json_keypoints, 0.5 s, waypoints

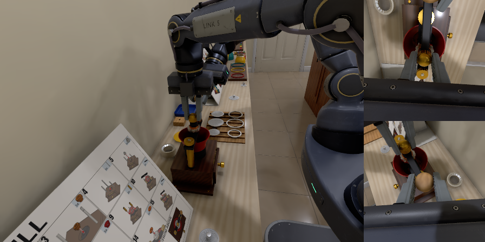R 516 -56 1018, 31 70 -64, 92 -40 0, 29. L 516 38 1010, 0 0 -100, -100 2 0, 24. Base. Camera 394 531 1285, 26 -83 -50, -96 -25 -9
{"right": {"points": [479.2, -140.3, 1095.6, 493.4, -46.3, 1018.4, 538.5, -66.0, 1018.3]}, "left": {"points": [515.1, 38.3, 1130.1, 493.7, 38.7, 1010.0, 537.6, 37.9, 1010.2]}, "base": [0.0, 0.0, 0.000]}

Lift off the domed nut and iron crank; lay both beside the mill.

{"right": {"points": [479.7, -140.3, 1095.8, 499.0, -48.6, 1018.5, 533.6, -63.8, 1018.3]}, "left": {"points": [514.9, 39.0, 1126.3, 507.6, 23.0, 1006.3, 522.8, 54.5, 1006.3]}, "base": [0.2, 0.1, 0.000]}
